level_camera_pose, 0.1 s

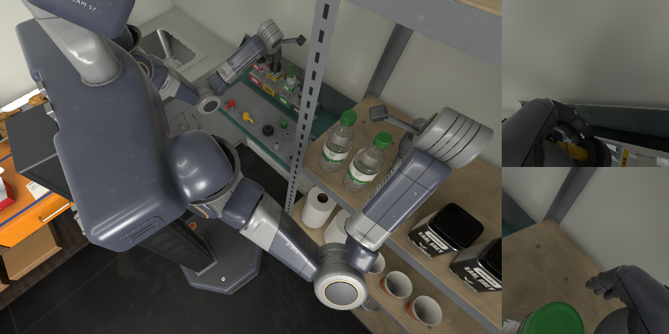R 315 514 308, 0 100 0, 58 0 81, 96, tips 15 -12 123, 21 106 124, 4 106 125, -13 107 122, -28 104 102. L 55 702 866, 0 100 -1, -9 -1 -100, 41, tips 15 -17 125, 24 -73 126, 6 -73 126, -10 -41 66, -22 -39 59. Base. Camera 1744, -6 87 49, 100 7 0
R579629327500600500558500581096t500500500i500500500m500500500r500500500l500500500 L514676466500600499491499400041t500500500i500500500m500500500r500500500l500500500 B500500500

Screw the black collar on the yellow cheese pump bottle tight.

R579628327500600500558500581096 L514676466500600499449499414024t501482496i499506498m500505498r500500498l501499498
